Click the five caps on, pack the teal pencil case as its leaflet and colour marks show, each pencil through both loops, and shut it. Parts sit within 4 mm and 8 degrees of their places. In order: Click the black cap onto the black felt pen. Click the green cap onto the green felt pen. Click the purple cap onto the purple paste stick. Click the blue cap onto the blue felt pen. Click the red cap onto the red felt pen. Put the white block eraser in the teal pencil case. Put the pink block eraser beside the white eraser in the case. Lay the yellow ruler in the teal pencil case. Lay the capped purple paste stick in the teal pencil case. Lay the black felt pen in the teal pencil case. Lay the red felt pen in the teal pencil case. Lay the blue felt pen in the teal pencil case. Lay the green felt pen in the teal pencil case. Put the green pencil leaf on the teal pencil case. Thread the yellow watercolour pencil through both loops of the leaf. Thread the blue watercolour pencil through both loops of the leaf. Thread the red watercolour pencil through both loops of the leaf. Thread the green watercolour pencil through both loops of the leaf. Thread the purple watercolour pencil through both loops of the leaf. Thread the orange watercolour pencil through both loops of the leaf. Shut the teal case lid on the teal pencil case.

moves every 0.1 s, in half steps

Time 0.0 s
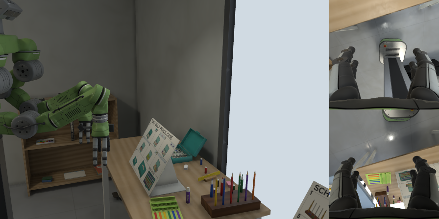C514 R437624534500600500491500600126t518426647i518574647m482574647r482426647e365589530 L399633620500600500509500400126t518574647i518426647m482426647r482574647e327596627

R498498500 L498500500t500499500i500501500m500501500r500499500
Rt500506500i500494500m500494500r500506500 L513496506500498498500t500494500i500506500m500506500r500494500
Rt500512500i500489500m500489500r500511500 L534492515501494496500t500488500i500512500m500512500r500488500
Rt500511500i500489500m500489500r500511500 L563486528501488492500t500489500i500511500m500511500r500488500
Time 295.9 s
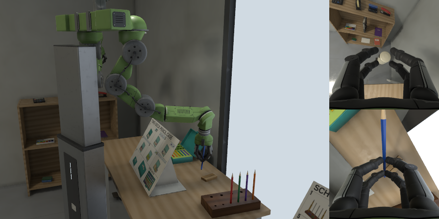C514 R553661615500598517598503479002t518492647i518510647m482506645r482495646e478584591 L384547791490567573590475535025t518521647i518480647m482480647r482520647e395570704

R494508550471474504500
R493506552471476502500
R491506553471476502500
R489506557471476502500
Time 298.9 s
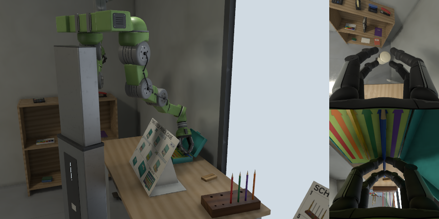C514 R536672662514588455595501531002t518492647i518510647m482506645r482495646e491581630 L384547791490567573590475535025t518521647i518480647m482480647r482520647e395570705

R491500524
R490498522
R493498514e499500511
Le502498496
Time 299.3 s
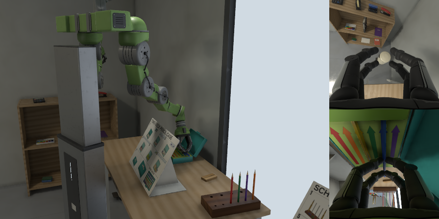C514 R534672666514588455595500531002t518492647i518510647m482506645r482495646e492580635 L384547791490567573590475535025t518521647i518480647m482480647r482520647e395570705

hold
hold
hold
Rt500508497i500488495m500490496r500510496
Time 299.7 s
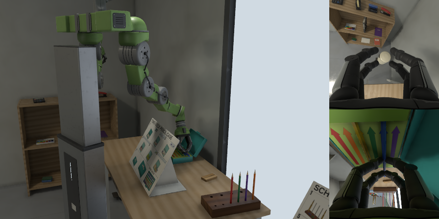C514 R534672666514588456595501531002t518492647i518510647m482506646r482495646e492580635 L384547791490567573590475535025t518521647i518480647m482480647r482520647e395569704

Rt500503499i500496499m500497499r500503499
Rt500499500i500501500m500501500r500499500
Rt500499500i500501500m500501500
Rt500498499i500502499m500502499r500498499
Rt500498500m500502500
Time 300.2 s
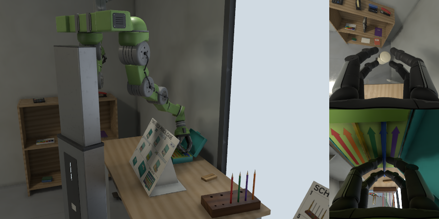C514 R534672666514588456595500531006t518490646i518512647m482508645r482493646e492580635 L384547791490567573590475535025t518521647i518480647m482480647r482520647e395569704

Rt500497500i500503500m500503500r500497500
Ri500501500r500496500
Rm500503501r500496501
Rr500497501
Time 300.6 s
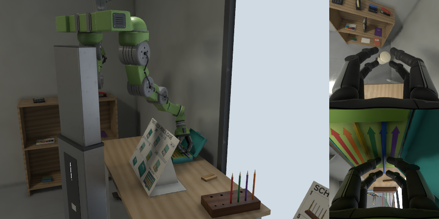C514 R534672666514588456595500531010t518487647i518514647m482512646r482489646e492580635 L384547791490567573590475535025t518521647i518480647m482480647r482520647e395569704

Rr500498501
Rm500501500
Rm500501500r500499500
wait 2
R504490482t500505500i500495500m500495500r500505500
R511482463
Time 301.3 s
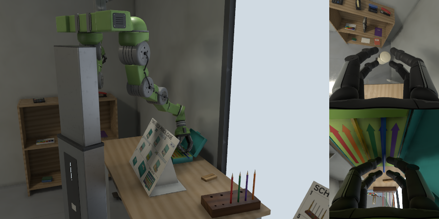C514 R535671665514589456595500531006t518490647i518511647m482511647r482489647e492580634 L384547792490567573590475535025t518521647i518480647m482480647r482520647e395569704

R517486441498500499500t500505500i500495500m500495500
R521494428496500498500t500505500i500495500m500495500r500505500e489520448
R521500422i500495500m500496500r500504500e488524446
R522502424496500498500t500504498i500494498m500495498r500505498
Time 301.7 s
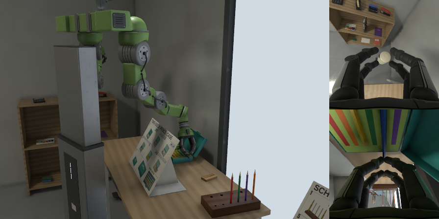C514 R539670651515588455595500531000t518494647i518507647m482507647r482493647e489584622 L384547791490567573590475535025t518521647i518480647m482480647r482520647e395569704

R519508440t500508496i500488495m500488495r500512495
R512516461496500498500t500505498i500493497m500493497r500507497
R503512488r500506498
R496504509
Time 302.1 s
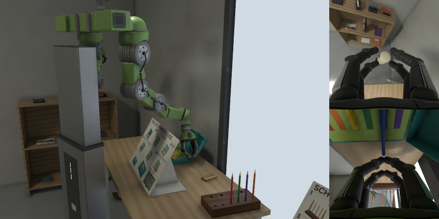C514 R541672645515587453595500531000t518494647i518506647m482506647r482494647e489586618 L384547791490567573590475535025t518521647i518480647m482480647r482520647e395569704

R492500521
R492500527t500504498i500495498m500495498
R491498529t500506497i500492496m500492496r500508496
R491498529t500509496i500487494m500486494r500514494
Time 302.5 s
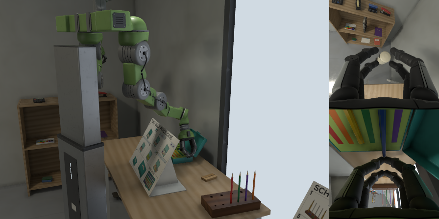C514 R539672651515587453595500531000t518495647i518506647m482506647r482494647e490585622 L384547791490567573590475535025t518521647i518480647m482480647r482520647e395569704

R492498523t500511495i500484492m500484492r500516492
R493498519
R494498517
R493500519
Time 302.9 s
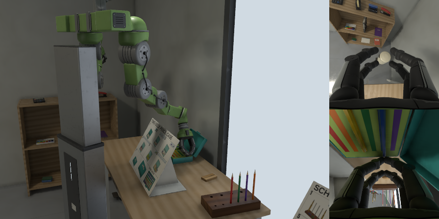C514 R538672655516587453595500531000t518495647i518506647m482505647r482495647e491583626 L384547791490567573590475535025t518521647i518480647m482480647r482520647e395569704

R492500516
R494498517
Rt500508496i500489495m500489495r500511495
R499496502
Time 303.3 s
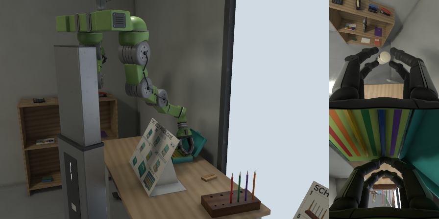C514 R537672658515587453595500531000t518495647i518506647m482506647r482494647e491582629 L384547791490567573590475535025t518521647i518480647m482480647r482520647e395569704

R500488496i500488494m500488494r500512494
R501478494t500510495i500486493m500486493r500514493
R501482494i500485493m500485493r500515493
Rt500511494i500484492m500484492r500515492
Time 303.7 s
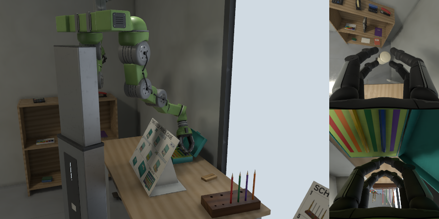C514 R537669658515587453595500531000t518495646i518506647m482505647r482495647e490582628 L384547791490567573590475535025t518521647i518480647m482480647r482520647e395569704

Rt500511495
hold
Rt500508497i500488495m500488495r500511495
R499498497t500503498i500495498m500495498r500504498
Rt500502498i500496498m500496498
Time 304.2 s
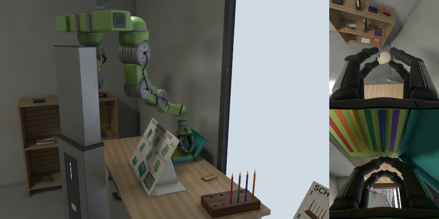C514 R537669658515587453595500531000t518495647i518507647m482506647r482494647e490582628 L384547791490567573590475535025t518521647i518480647m482480647r482520647e395569704

Rr500504498
R500496496
R502480490502504501500t500499499i500500499m500500499r500500499
R505466480504508500500t500492500i500507500m500508500r500493500
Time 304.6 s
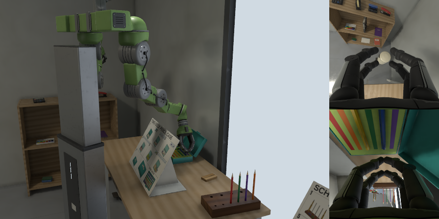C514 R537667657514587454596500530000t518493646i518507646m482507646r482493646e490582627 L384547791490567573590475535025t518521647i518480647m482480647r482520647e395569704

R514474456513516501500t500488500i500512500m500512500r500488500
R521488432520524500500m500511500
R526496422524528500500
R529494425526528501500
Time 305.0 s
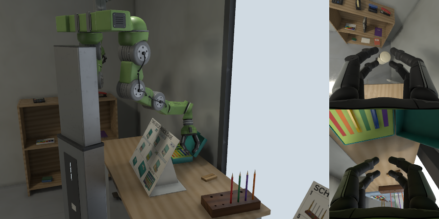C514 R541664645507593465599497513020t518482646i518518646m482518646r482482646e488583614 L384547791490567573590475535025t518521647i518480647m482480647r482520647e395569704

R530490432526528501500m500501500
R531488439527526499500
R531484444528526498500i500499500m500499500
R532482446529526496500t500501500r500501500
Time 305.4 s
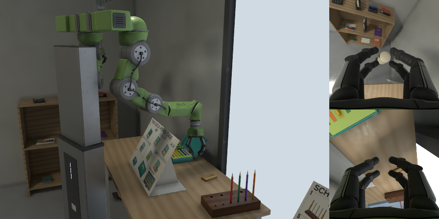C514 R548662633503599483600496494021t518482646i518518646m482518646r482481647e484583602 L384547791490567573590475535025t518521647i518480647m482480647r482520647e395569704

R535478450529526496500
R537478449529524494500
R539474450528524493500
R541472451527524490500
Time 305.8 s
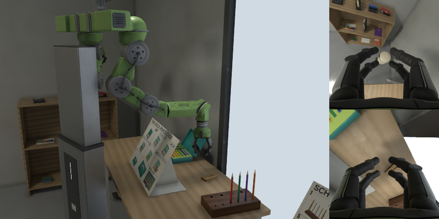C514 R556657624505600503597496475019t518483646i518518646m482518646r482482646e481583596 L384547791490567573590475535025t518521647i518480647m482480647r482520647e395569704

R543470452527524490500
R544470448526526488500
R543470445527526486500
R542470443525526485500
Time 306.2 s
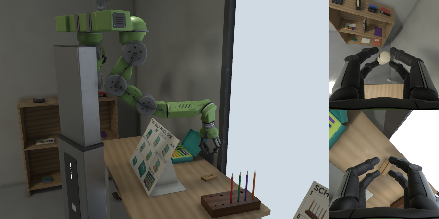C514 R565651614516597520590494457019t518483646i518518646m482518646r482482646e479583592 L384547791490567573590475535025t518521647i518480647m482480647r482520647e395569704

R542468440523526484500
R541470437521526483500e490508489
R538470434520526481500e487512490 Le502502501
R537470431518526480500
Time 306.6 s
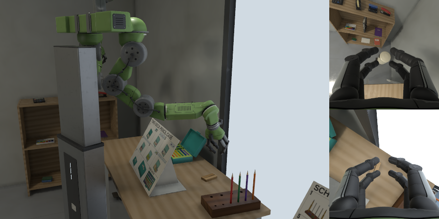C514 R574644602532590530580492441019t518483646i518518646m482518646r482482646e478584589 L384547791490567573590475535025t518521647i518480647m482480647r482520647e395570704

R531470429518528480500
R527474424518528480500
R521476422517528477500
R519476418516528476500
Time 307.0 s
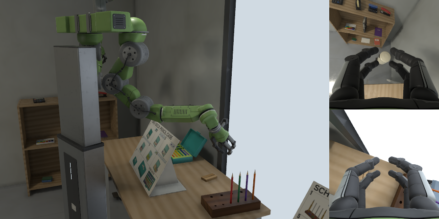C514 R580638587551579534565490425019t518483646i518518646m482518646r482482646e475585588 L384547791490567573590475535025t518521647i518480647m482480647r482520647e395569704

R512480417513528477500
R507482415513528477500
R501484414513530477500
R495486412513530477500
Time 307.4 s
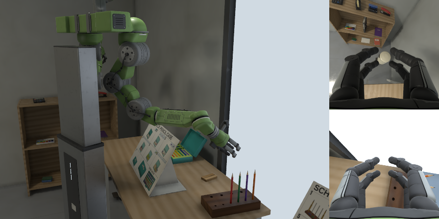C514 R582634569568567529547489413019t518483646i518518646m482518646r482482646e472587587 L384547791490567573590475535025t518521647i518480647m482480647r482520647e395569704

R489490411513530477500
R485490409513530477500
R480494411512530479500
R476496411512532479500
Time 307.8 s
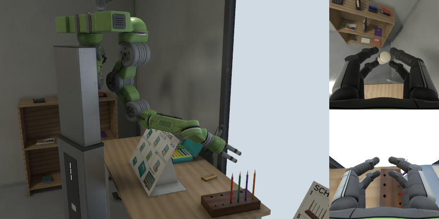C514 R579632551582553519527492404019t518483646i518518646m482518646r482482646e469589588 L384547791490567573590475535025t518521647i518480647m482480647r482520647e395569704

R468500412512532479500
R463502414511532481500
R461508418511530481500
R462516427510528483500
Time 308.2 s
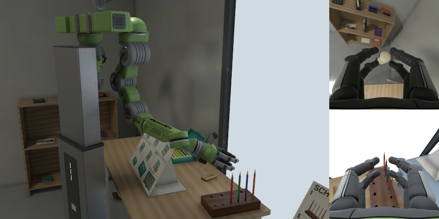C514 R572633533591540504505499400019t518483646i518518646m482518646r482482646e467591589 L384547791490567573590475535025t518521647i518480647m482480647r482520647e395569704

R476532453507518490500
R490540480
R497530496
R498512499
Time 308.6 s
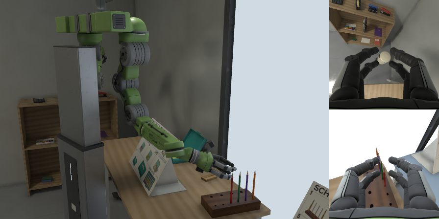C514 R570639529593537500500500400019t518483646i518518646m482518646r482482646e468594589 L384547791490567573590475535025t518521647i518480647m482480647r482520647e395569704

hold
hold
hold
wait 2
R500526500
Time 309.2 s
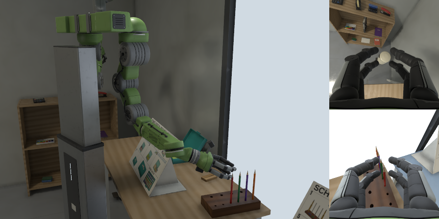C514 R570639529593538500500500400019t518483646i518518646m482518646r482482646e468594589 L384547791490567573590475535025t518521647i518480647m482480647r482520647e395569704

R500554500500502500500
R500578500
R498586499
R498592499
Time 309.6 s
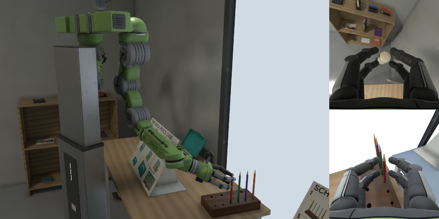C514 R570653529593537499499500400019t518483646i518518646m482518646r482482646e470597586 L384547791490567573590475535025t518521647i518480647m482480647r482520647e395569704

R499588497
R499572497
R498552499
R498526499
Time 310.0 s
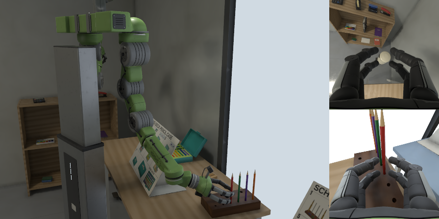C514 R570668529593537499499500400019t518483646i518518646m482518646r482482646e474601581 L384547791490567573590475535025t518521647i518480647m482480647r482520647e395569704

hold
R500500500
hold
hold
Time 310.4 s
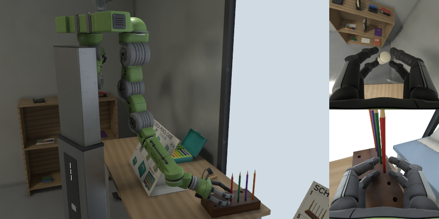C514 R570669529593538499499500400019t518483646i518518646m482518646r482482646e474601580 L384547791490567573590475535025t518521647i518480647m482480647r482520647e395569704

hold
Rt500504500i500495500m500496500r500505500
hold
Rt500504500i500495500m500496500r500505500
Rt500504500i500495500m500496500r500505500
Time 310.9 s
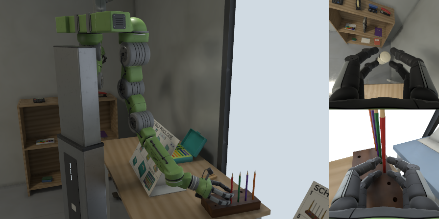C514 R570669529593538499499500400010t518487646i518513647m482514646r482487647e474601580 L384547791490567573590475535025t518521647i518480647m482480647r482520647e395569704

Rt500504500i500495500m500496500r500505500
Rt500504500i500495500m500496500r500505500
Rt500504500i500498500m500496500r500505500
Rt500499500i500500499m500496500r500505500
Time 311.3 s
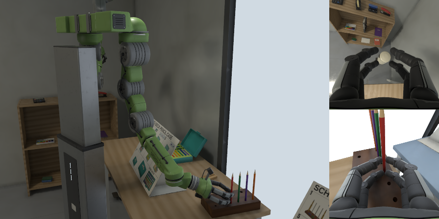C514 R570669529593538499499500400004t518490647i518511647m482509646r482493647e474601580 L384547791490567573590475535025t518521647i518480647m482480647r482520647e395569704

Ri500500499m500495500
Rm500495500
Rt500505498i500493497m500495497r500506497
Rt500510497i500487495m500490495r500511494
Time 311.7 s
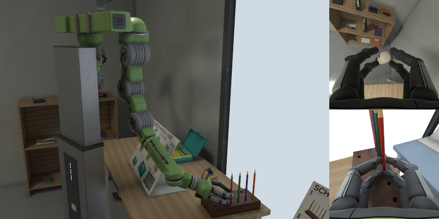C514 R570669529593538499499500400003t518490646i518509646m482507647r482494647e474601580 L384547791490567573590475535025t518521647i518480647m482480647r482520647e395569704

Rt500512495i500484493m500487492r500516491
Rm500487493r500515492
Rt500510496r500514493
hold
hold
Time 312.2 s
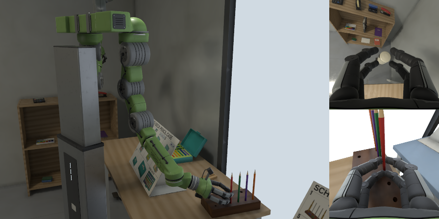C514 R570669529593538499499500400002t518491646i518509646m482507646r482496646e474601580 L384547791490567573590475535025t518521647i518480647m482480647r482520647e395569704

R498474499
R498446499
R499428506500498500500
R500428520499492502500
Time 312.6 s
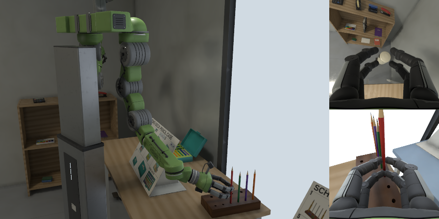C514 R570660530592538499499500400002t518491646i518509646m482507646r482496646e471599584 L384547791490567573590475535025t518521647i518480647m482480647r482520647e395570704

R499442548498482510500
R500462575495472515500
R500478593496468518500
R501482598498466519500
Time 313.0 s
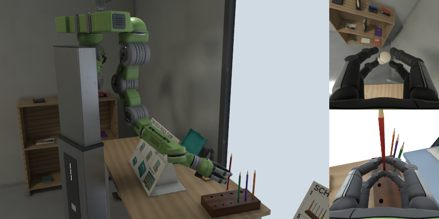C514 R570651544588547512515498401002t518491646i518509646m482507646r482496646e467595590 L384547791490567573590475535025t518521647i518480647m482480647r482520647e395570704

R498484598498466519500
R495488599497466521500
R493492600499466522500
R493494600499466522500
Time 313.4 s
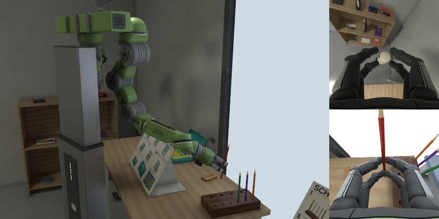C514 R568649565575559530537500407002t518491646i518509646m482507646r482496646e463592593 L384547791490567573590475535025t518521647i518480647m482480647r482520647e395570704

R492498598499466522500
R490500597498466523500
R488502596498466523500
R487504593497466525500
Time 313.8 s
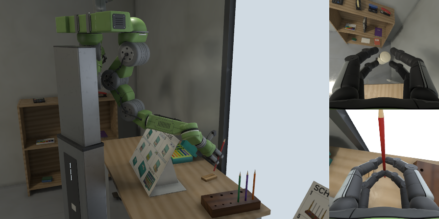C514 R566649585556571543556505418002t518491646i518509646m482507646r482496646e463589592 L384547791490567573590475535025t518521647i518480647m482480647r482520647e395570704

R486508591497468525500
R482510589497468525500
R480514585495468524500
R480514581493468523500
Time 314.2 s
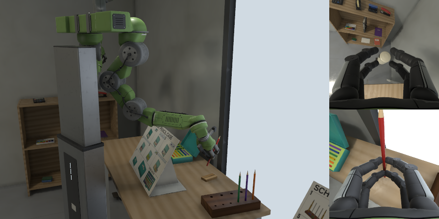C514 R562651604533580549571513431002t518491646i518509646m482507646r482496646e467587590 L384547791490567573590475535025t518521647i518480647m482480647r482520647e395569704

R479516578493468523500
R478516574492468523500
R477518569490468522500
R474520565490470522500
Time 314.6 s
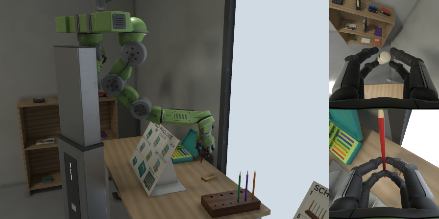C514 R557655619509587548582521447002t518491646i518509646m482507646r482496646e475586590 L384547791490567573590475535025t518521647i518480647m482480647r482520647e395569704

R473520558488470521500
R475520552486470520500
R475520548483468518500
R474522545482470516500
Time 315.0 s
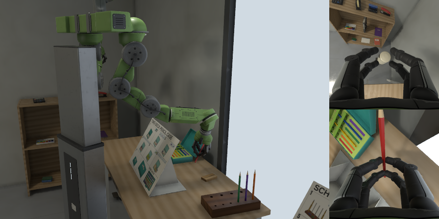C514 R551660631487592538588528463002t518491646i518509646m482507646r482496646e485585593 L384547791490567573590475535025t518521647i518480647m482480647r482520647e395569704

R473522538481470513500
R475520535479470512500
R475518530477470511500
R476516528476470509500
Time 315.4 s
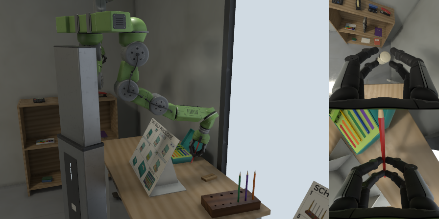C514 R545664638472594519592532477002t518491646i518509646m482507646r482496646e493584600 L384547791490567573590475535025t518521647i518480647m482480647r482520647e395569704

R475514521476472504500
R475512519477472502500
R474510519476472500500
R474506519474472499500
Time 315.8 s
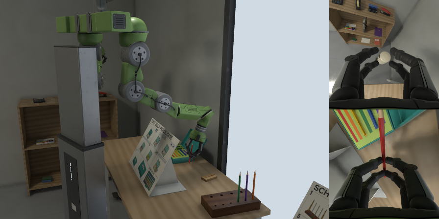C514 R540667642469595496595531491002t518491646i518509646m482507646r482496646e497583607 L384547791490567573590475535025t518521647i518480647m482480647r482520647e395569704

R472504518473472496500
R470500517475472493500
R466496517476472491500
R463492518476472489500
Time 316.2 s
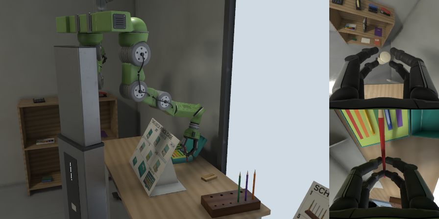C514 R534668645476593473596526505002t518491646i518509646m482507646r482496646e495582614 L384547791490567573590475535025t518521647i518480647m482480647r482520647e395570704

R458486520477472487500
R453482524480472486500
R445476527481472484500
R443476528484474483500
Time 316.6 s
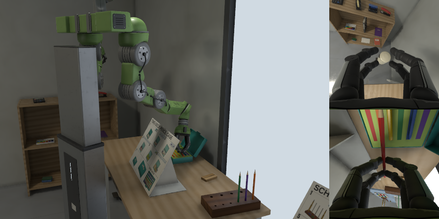C514 R525664650493589456596518521002t518491646i518509646m482507646r482496646e487581618 L384547791490567573590475535025t518521647i518480647m482480647r482520647e395570704

R455490521488482488500
R473506511492490494500
R489510504496496498500
hold
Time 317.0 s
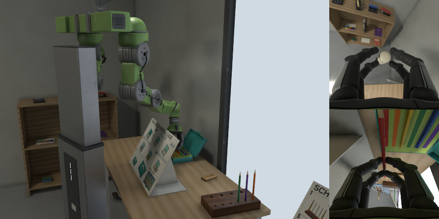C514 R519664653503586450595513529002t518491646i518509646m482507646r482496646e483581621 L383547791490567573590475535025t518521647i518480647m482480647r482520647e395569704

hold
hold
hold
hold
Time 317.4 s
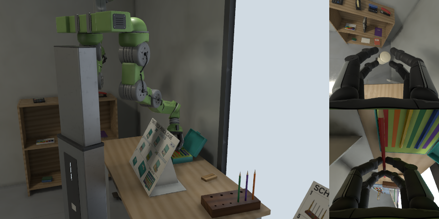C514 R519664653503587450595514529002t518491646i518509646m482507646r482496646e483581621 L384547791490567573590475535025t518521647i518480647m482480647r482520647e395569704

hold
hold
R500520500
R499538502500502500500
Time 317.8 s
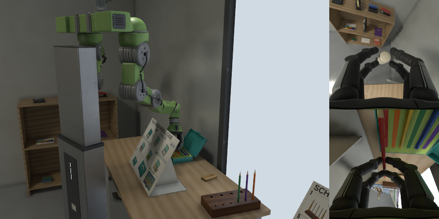C514 R519665653503587450595513529002t518491646i518509646m482507646r482496646e484581621 L384547791490567573590475535025t518521647i518480647m482480647r482520647e395569704

R497542505
R498530510
R494518517
R492506523
